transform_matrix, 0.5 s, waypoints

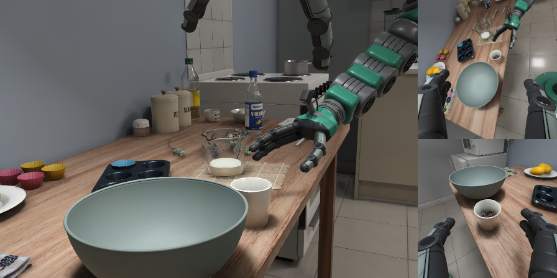R 601 -141 876, 54 72 -43, 80 -60 0, 117, tips 0 -68 146, 12 67 147, -12 67 147. L 584 176 1105, 31 -67 -68, -93 -8 -35, 126, tips 0 75 145, 12 -74 147, -12 -74 147. Camera 495 621 1098, 31 -92 -23, -95 -31 -3
right matrix: 0.252 0.801 0.543 0.601 0.342 -0.599 0.724 -0.141 0.905 0.004 -0.425 0.876; gripper: 0.117; thumb: 0.000 -0.068 0.146; index: 0.012 0.067 0.147; middle: -0.012 0.067 0.147
left matrix: -0.179 -0.935 0.306 0.584 -0.742 -0.076 -0.666 0.176 0.646 -0.347 -0.680 1.105; gripper: 0.126; thumb: 0.000 0.075 0.145; index: 0.012 -0.074 0.147; middle: -0.012 -0.074 0.147

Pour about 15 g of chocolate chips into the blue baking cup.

right matrix: 0.254 0.801 0.543 0.608 0.339 -0.599 0.725 -0.126 0.906 -0.001 -0.424 0.852; gripper: 0.101; thumb: 0.000 -0.057 0.147; index: 0.012 0.057 0.148; middle: -0.012 0.057 0.148
